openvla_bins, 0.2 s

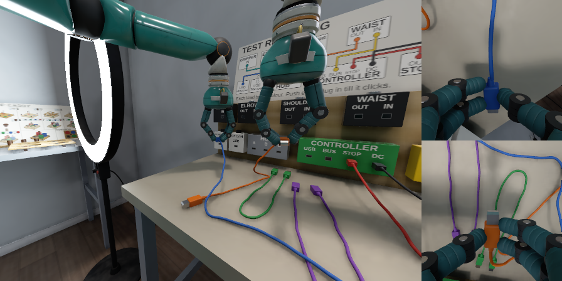R 130 -9 248, 5 96 26, -94 -5 34, 10, tips 0 -13 144, 12 14 146, -12 12 146. L 23 -13 447, 0 96 27, -100 3 -9, 10, tips 0 14 145, 12 -14 146, -12 -12 146. Base. Head 23 9. Camera 172, 0 -99 -16

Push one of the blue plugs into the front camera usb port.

128 128 128 128 128 128 0 128 128 128 128 128 128 128 128 128 104 110 108 128 115 127 0 128 126 126 128 129 127 128 129 127 128 128 128 128 128
